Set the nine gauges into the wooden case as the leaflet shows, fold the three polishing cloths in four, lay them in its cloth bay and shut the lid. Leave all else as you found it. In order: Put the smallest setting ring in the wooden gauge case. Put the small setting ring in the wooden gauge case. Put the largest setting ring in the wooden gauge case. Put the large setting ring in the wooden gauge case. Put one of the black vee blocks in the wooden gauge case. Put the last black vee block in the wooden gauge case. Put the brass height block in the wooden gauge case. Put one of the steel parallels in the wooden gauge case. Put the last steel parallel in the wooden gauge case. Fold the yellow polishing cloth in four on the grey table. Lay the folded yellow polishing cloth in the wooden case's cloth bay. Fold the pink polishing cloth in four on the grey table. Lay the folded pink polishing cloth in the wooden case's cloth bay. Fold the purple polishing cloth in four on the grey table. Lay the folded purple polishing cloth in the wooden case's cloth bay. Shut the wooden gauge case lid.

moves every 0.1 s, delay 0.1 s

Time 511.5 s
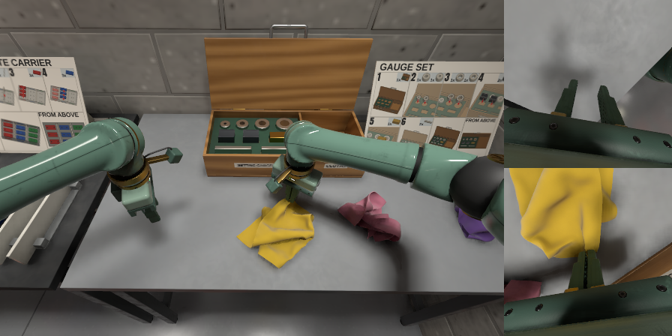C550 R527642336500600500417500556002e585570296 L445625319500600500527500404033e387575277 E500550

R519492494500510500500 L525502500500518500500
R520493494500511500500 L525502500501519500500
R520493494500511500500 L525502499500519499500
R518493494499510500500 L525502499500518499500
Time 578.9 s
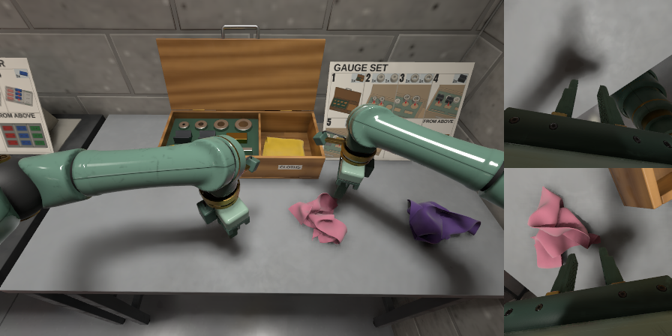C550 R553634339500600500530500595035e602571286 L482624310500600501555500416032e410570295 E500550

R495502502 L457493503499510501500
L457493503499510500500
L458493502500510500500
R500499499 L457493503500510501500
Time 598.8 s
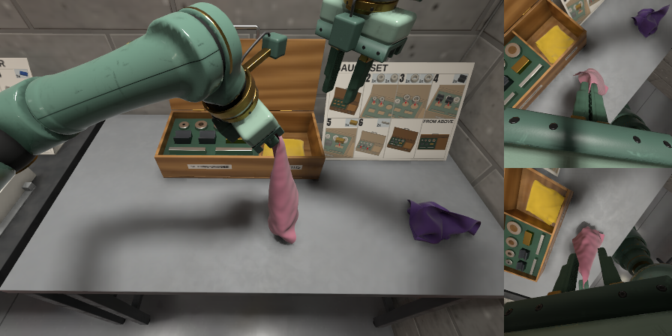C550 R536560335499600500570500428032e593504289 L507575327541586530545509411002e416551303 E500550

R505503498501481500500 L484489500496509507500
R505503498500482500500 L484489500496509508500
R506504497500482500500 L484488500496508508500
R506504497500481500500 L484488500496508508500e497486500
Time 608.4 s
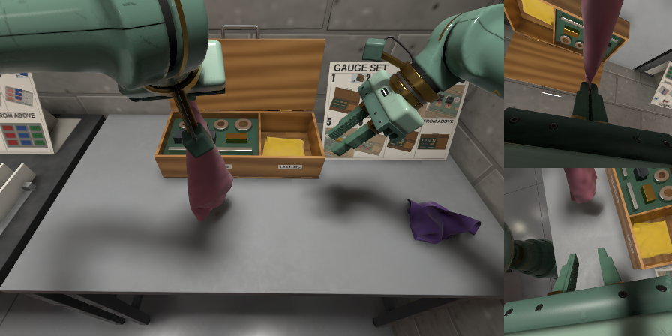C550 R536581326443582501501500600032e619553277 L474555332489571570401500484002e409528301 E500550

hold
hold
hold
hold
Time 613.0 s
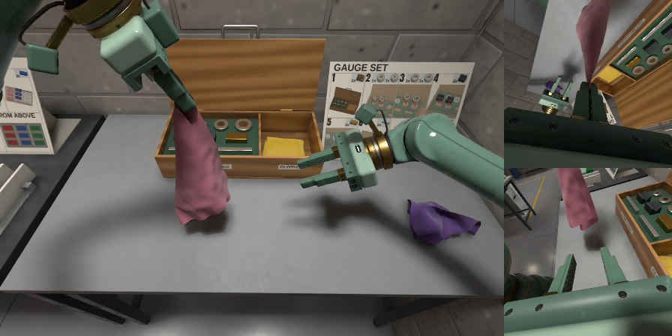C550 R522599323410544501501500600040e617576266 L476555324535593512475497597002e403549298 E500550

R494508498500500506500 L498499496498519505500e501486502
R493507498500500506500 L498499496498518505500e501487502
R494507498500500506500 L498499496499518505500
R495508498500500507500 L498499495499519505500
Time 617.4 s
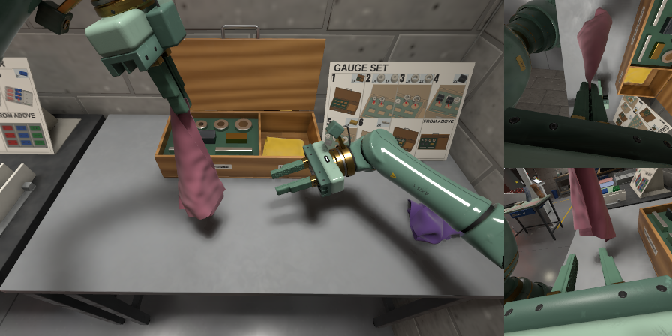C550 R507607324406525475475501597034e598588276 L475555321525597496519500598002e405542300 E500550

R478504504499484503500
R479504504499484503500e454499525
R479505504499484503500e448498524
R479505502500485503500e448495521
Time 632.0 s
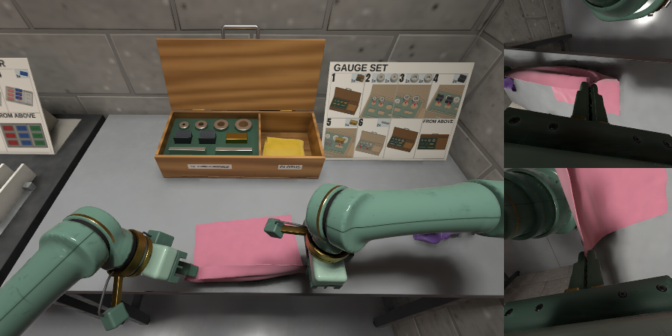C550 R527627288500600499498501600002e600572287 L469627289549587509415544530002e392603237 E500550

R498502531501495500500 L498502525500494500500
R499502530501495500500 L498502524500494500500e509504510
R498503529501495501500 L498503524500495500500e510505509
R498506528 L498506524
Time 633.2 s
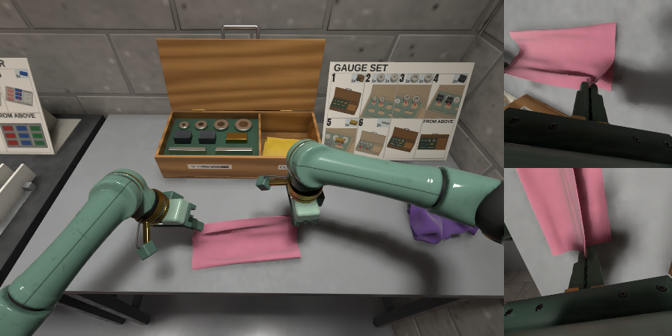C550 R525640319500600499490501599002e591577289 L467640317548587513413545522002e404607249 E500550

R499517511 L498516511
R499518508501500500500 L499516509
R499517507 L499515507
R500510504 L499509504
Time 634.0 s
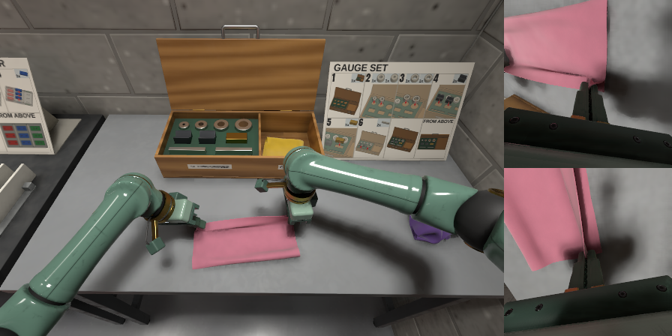C550 R524649324500600500490500599002e587581289 L466648322548587514413544522002e407609250 E500550

R500500501500500500524 L499502507500500500522
R499500503 L498502505
R499501505 L497501501
R499502506 L495500500
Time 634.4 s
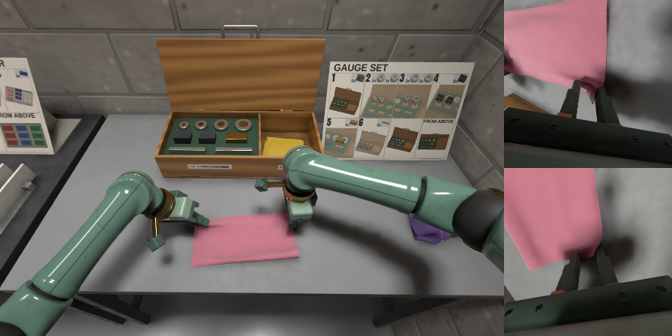C550 R524649325500600500490500599026e586581289 L466649323548587514413544522024e407608251 E500550

R499502507 L495500499
R499501509 L491500499
R499500512 L487500499
R499500513 L485500499
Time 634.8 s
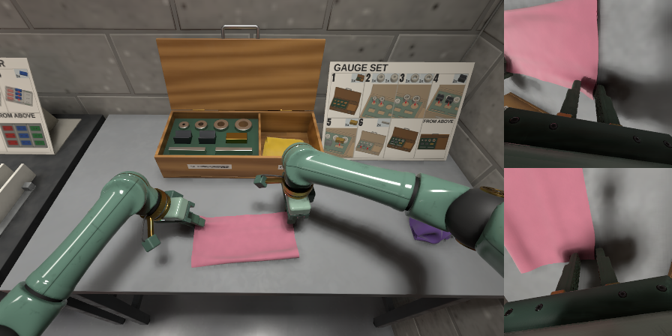C550 R524650329500600500490500599026e584581290 L462649323548587514413544522024e405607250 E500550

R498500514 L485500500e495498496
R498500514 L485499500
R499498513 L486498499
R501489509 L487489499
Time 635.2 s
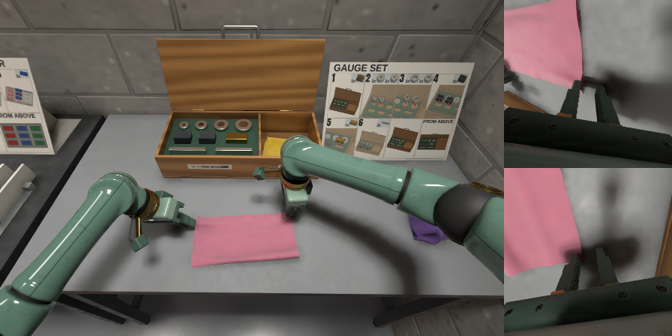C550 R523650335500600499489501599026e580581292 L455649323548587514413544522024e402606248 E500550

R504478506 L490479499
R506472503 L492474499
R507472500 L493474499
R512471489 L500472502e493492510
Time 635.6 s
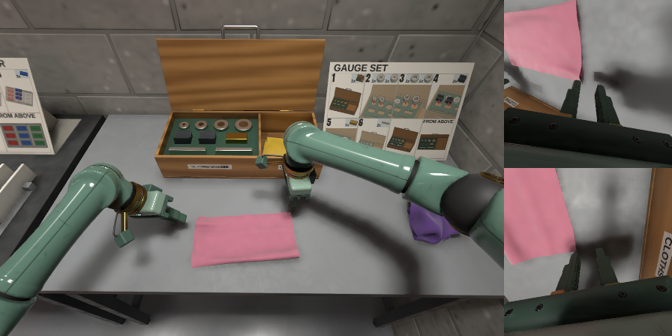C550 R525640336500600500490500599026e584576293 L452639323548587514413544522024e396602250 E500550

R517470476 L508471506e498493517
R521471469 L513470508e500493521
R520473470 L512472507e501492520
R513482480 L507482505
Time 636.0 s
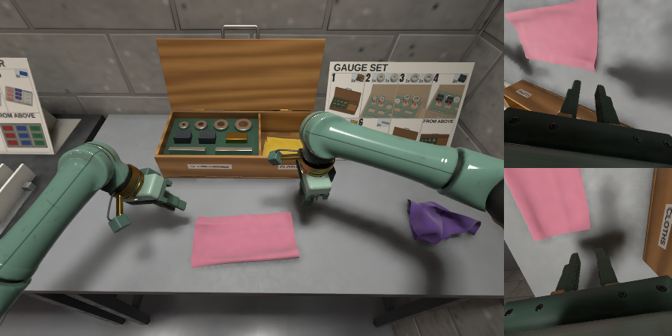C550 R533628325500600501490499599026e597570290 L456627326548587514413544522024e395599257 E500550

R505493492
L500499500
hold
R499500498500501500518 L501500500499499500520
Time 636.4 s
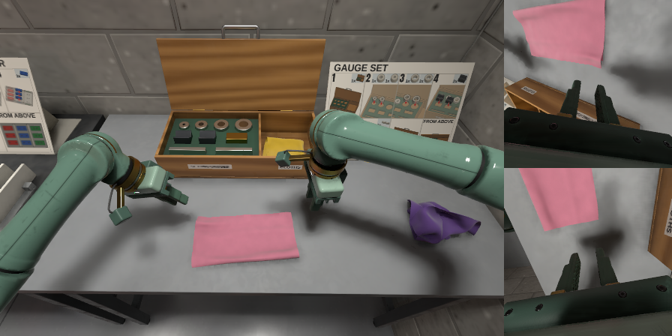C550 R534626324500600500490500599026e599569289 L456626326548587514413544522024e396599258 E500550

R493502491501507502500 L506502502496495503500
R487504485501514503500 L511504504493491505500
R485505481501518503500e499509496 L514505505491488506500
R484505481501518503500 L514506505491487506500
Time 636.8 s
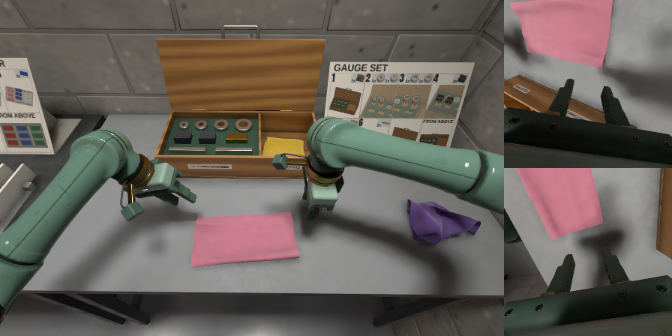C550 R530627319497600502506499600044e599570289 L460627328542590511409541509044e399598264 E500550

R483505480502519504500 L514506505491488507500
R484505481502518504500 L514505505491488507500
R484505481501518503500 L514505505491488507500
R484505481501518503500 L514505505491488506500
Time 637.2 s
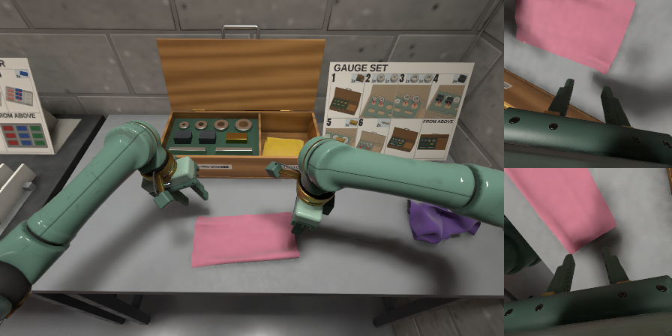C550 R523630311493600505533497594044e597574288 L466630330531595505406531487044e405596272 E500550

R484504481502518503500 L514505504491488506500
R484505480502518504500 L514505504491488506500
R485505480501519504500 L514505504491487507500
R485505481501519504500 L514504504491487507500
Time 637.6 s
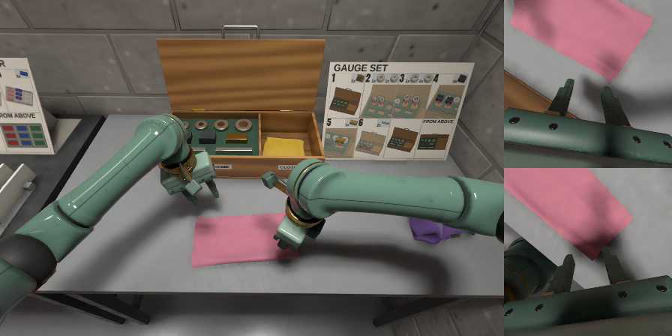C550 R517632303490599510557498582044e594577287 L472632332522598497408519467044e413593280 E500550

R484505481502518503500 L515504504491488506500
R484505481502518503500 L515505504491488506500
R484505483502518503500 L514505503491488506500
R486506487501518503500 L514505501492490506500
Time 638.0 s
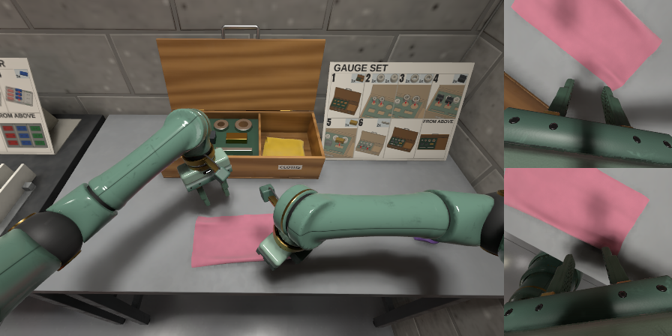C550 R510634295489598516577499564044e589582287 L478634334514598487414505449044e422590287 E500550

R486507493501517502500 L514506498495499504500
R486508499501515501500 L514507495499509502500e518503501
R486508504500515500500 L513508493500514500500
R487509507500515500500 L513509491500515500500
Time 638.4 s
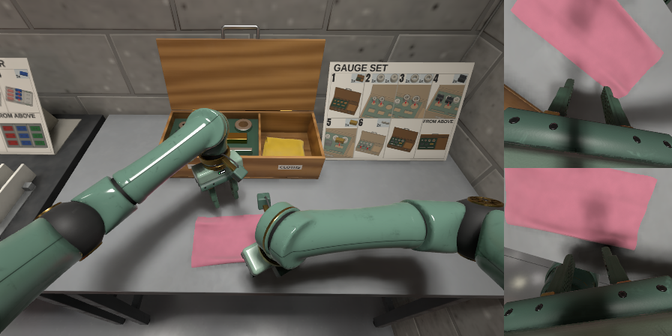C550 R503638295492598519591500542044e582586288 L485638332509598481409500458044e430590289 E500550

R487509509500515500500 L513509491501515500500
R488509509500515500500 L513509491501515500500
R488508508500515500500 L513509490500515500500
R487509508500514501500 L513509490500515500500
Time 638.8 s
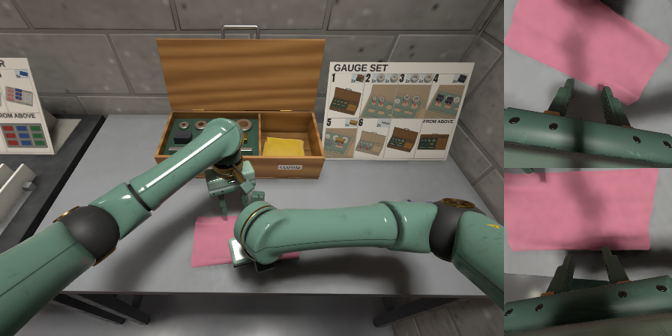C550 R499641298496598520597500524044e574588288 L489641328505598480403500476044e435591288 E500550

R487509509501514501500 L513509491500515500500
R488508508501514500500 L512509492500514500500
R492505505500509500500 L507505494500509500500
hold
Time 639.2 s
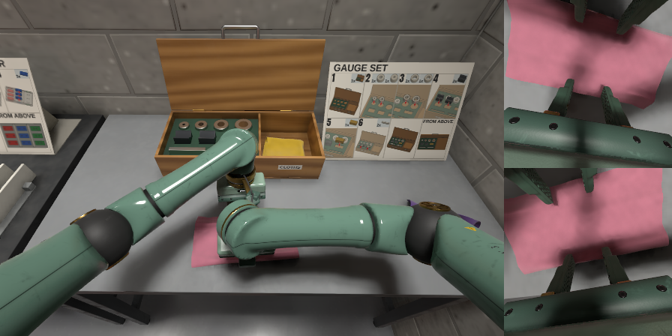C550 R494645301499598520600500506044e568590288 L494645325501598479400499494044e440592287 E500550

hold
L501500500
hold
hold
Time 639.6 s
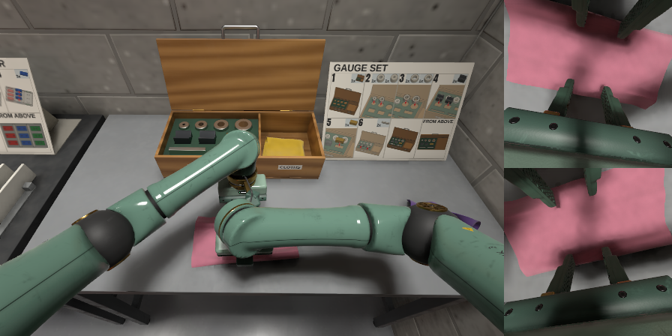C550 R494645301499598520600500506044e568590288 L494645325501598479400499495044e440592287 E500550

R500504500 L500504500
R500509500 L500508499
R501511500 L500511499
R501511500 L499511499
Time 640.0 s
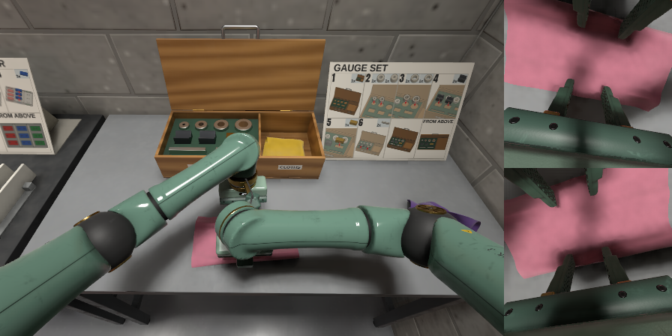C550 R494648302499598520600500506044e568591287 L494648325501598479400499495044e441593286 E500550

R500511500 L500511499
R500510500 L500510499
R500507499 L500506500
hold
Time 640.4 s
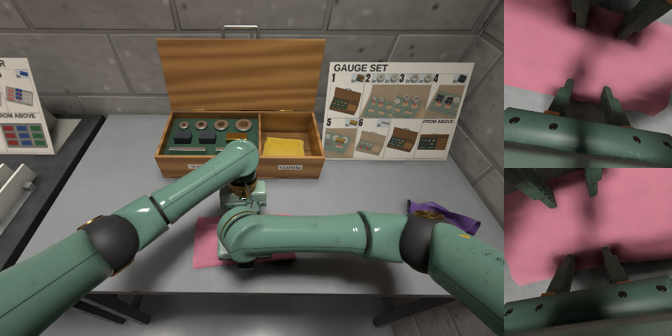C550 R494651302498598521600500506044e567593286 L494651325501598480400500495044e442594286 E500550

hold
L500503500500500500500
hold
R501503500500500500495 L499503499500500500495
hold
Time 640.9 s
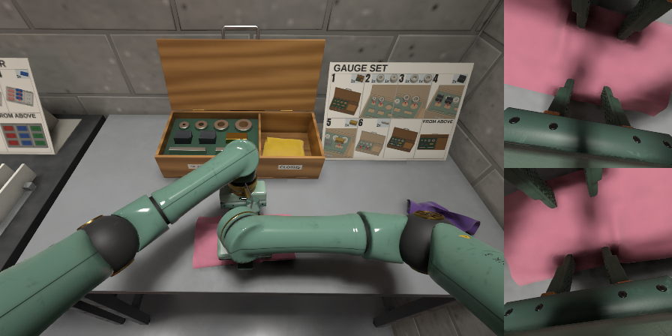C550 R494651302498598521600501506039e568593286 L494651325501598480400500495039e441594286 E500550

hold
hold
R501503500500500499495 L500503500500500500495
hold
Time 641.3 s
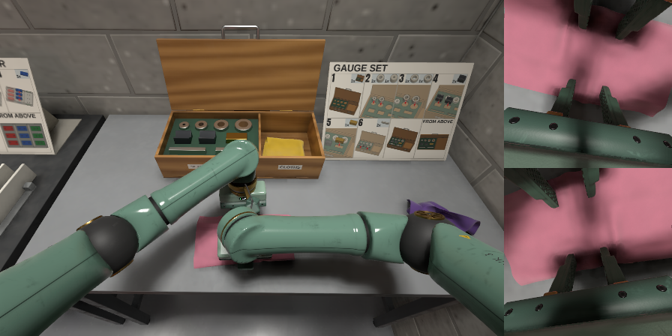C550 R494651302499598521600500506034e567593286 L494651325501598480400500495034e441594286 E500550

hold
hold
R500503499500500500495 L499503500500500500495
hold
hold
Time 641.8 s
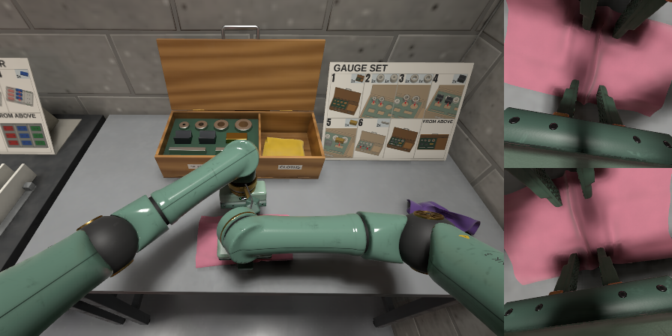C550 R494651302498598521600500506029e567593286 L494651325501598480400500495029e441594286 E500550

hold
R501503500499500500495 L499503499499500500495
hold
hold
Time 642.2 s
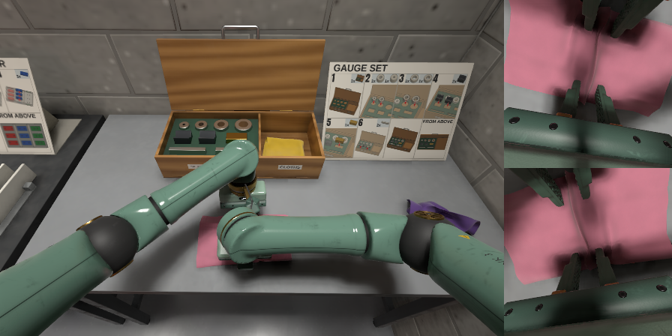C550 R494651302498598521600501505024e568593286 L494651325501598480400500495024e441594286 E500550

hold
R501503500500500499495 L499503500500500500495
hold
hold
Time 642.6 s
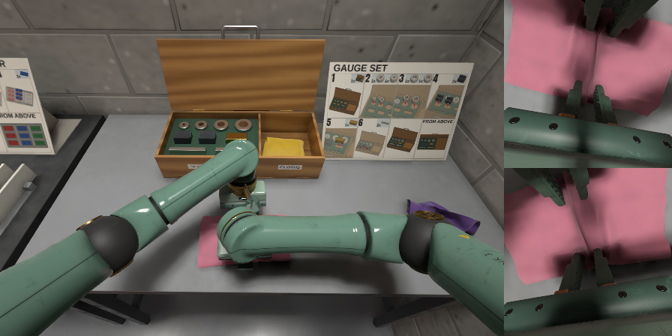C550 R494651302499598521600500505020e567593286 L494651325501598480400500495019e441594286 E500550

hold
R501503499500500500495 L500503500500500501495
hold
hold
hold
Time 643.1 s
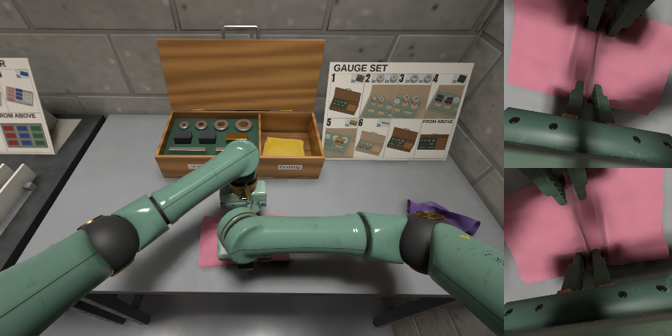C550 R494651302498598521600500505015e568593286 L494651325501598480400500495015e442594286 E500550

R500503499499500500495 L499503499500500500495
hold
hold
hold
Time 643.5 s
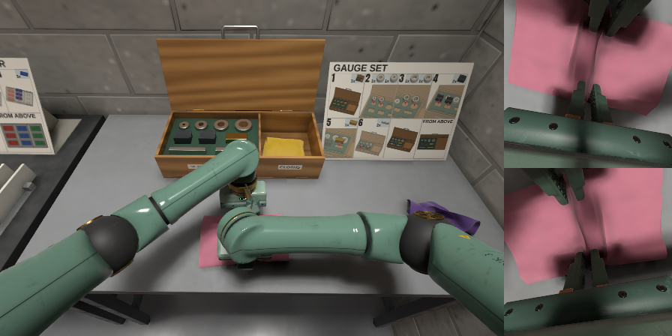C550 R494651302498598521600501505011e567593286 L494651325501598480400500495011e441594286 E500550

R501503500500500500494 L499503499499500500495
R501503500500500500494 L499503499499500500495
hold
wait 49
R500491499 L499491499
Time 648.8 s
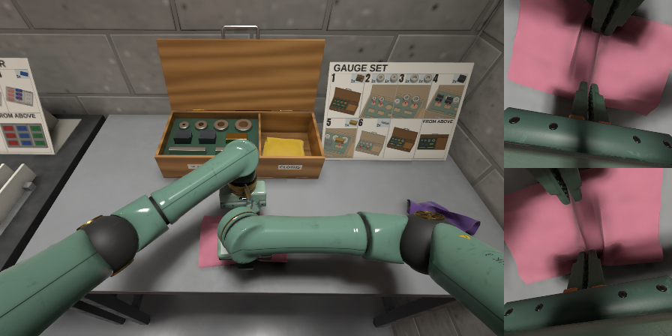C550 R494651302498598521600501505004e568593286 L494651325501598480400500495004e441594286 E500550

R500479499 L499479499
R499472501 L500472500
R500470500 L500471499
R500470499 L500471499
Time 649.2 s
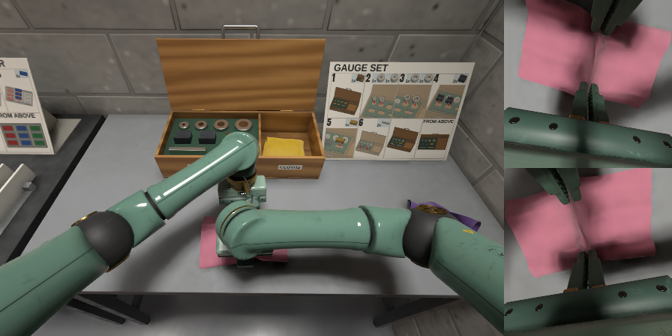C550 R494641302498598521600501505004e568589289 L494641325501598480400500495004e439591288 E500550

R500471500 L500471500e495490508
R499471500 L500471500
R499471500 L500471499
R499471500e497483511 L500471499
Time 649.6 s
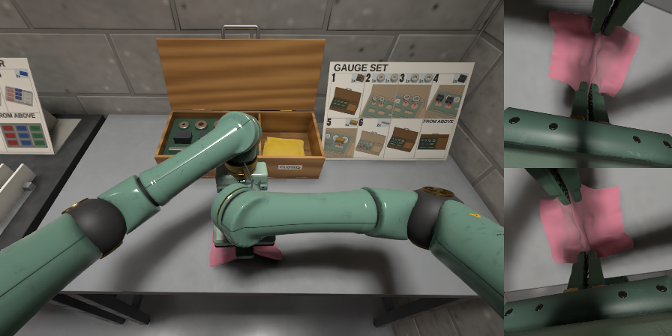C550 R494630302498598521600501505004e568582294 L494631325501598480400500495004e436586292 E500550

R500471499e497482511 L500471500
R501473500e498481511 L500474500
R502475500499499500500 L500476499500499500500
R504480501499493500500 L499481499500493500500
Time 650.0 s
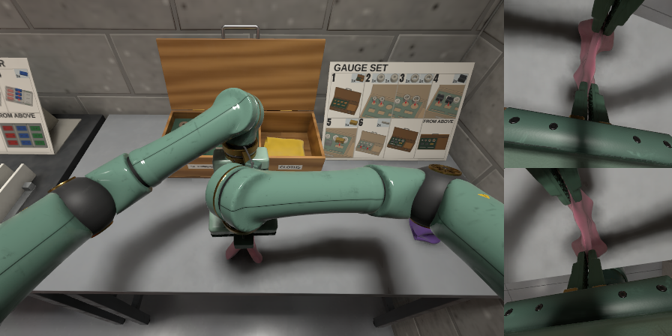C550 R495617302498598521600500506004e567574298 L494618325501598480400500494004e434579297 E500550

R506485501500487500500 L498485499499487500500
R509490502500484500500 L498489499499483500500
R510492502500483500500 L498491499500483500500
R510494503500483500500e514506494 L499493498500483500500
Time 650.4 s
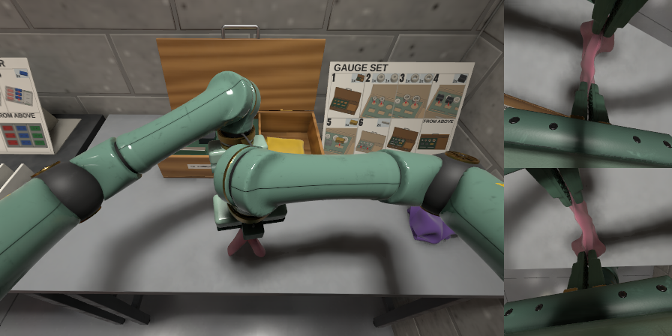C550 R498613303495598520597501524004e573573298 L493613324505598480403500476004e429575299 E500550

R510494503500483500500e513507494 L499494498500483500500
R510494503500483500500e513505494 L498494498500483500500
R510495503500483500500e513504494 L498495498499483500500
R509496504500483500500e512505494 L498495498499483500500
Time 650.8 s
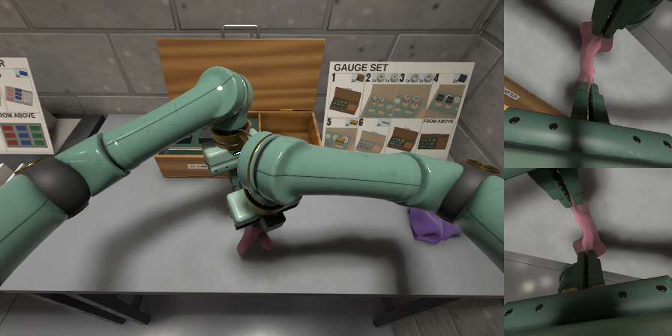C550 R502610304489598518587501550004e578575296 L493610324510598482413500450004e425573299 E500550

R509496504500482500500e511505494 L499496497500483500500
R509496505500482500500e511505494 L499496496500482500500
R509496505500483499500e510504494 L499496496500482500500
R509496505500483499500 L500496496500483500500
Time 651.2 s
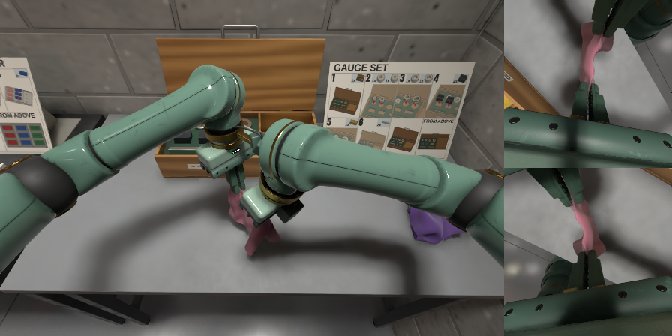C550 R505608306485598515573501568004e583577293 L492609323514598485427500432004e421572298 E500550

R508496505500483500500 L500496496500484500500e494501497
R508496506500484500500 L500496496500484499500
R508496506500484500500 L500496495500483499500
R507496506501484500500 L500496495500483500500
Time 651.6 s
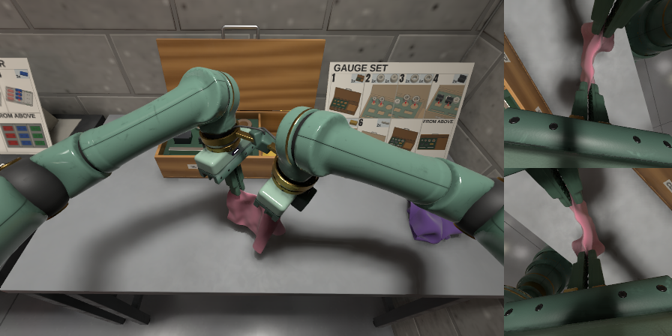C550 R509607309483598511555500584004e586578291 L492608321518598489445501416004e418573297 E500550

R506496506500483500500 L501496495499484500500
R506496506500483500500 L502496495499484500500
R506497507500482500500e502505497 L502497495500483500500
R506498507500483500500 L503497494500482500500
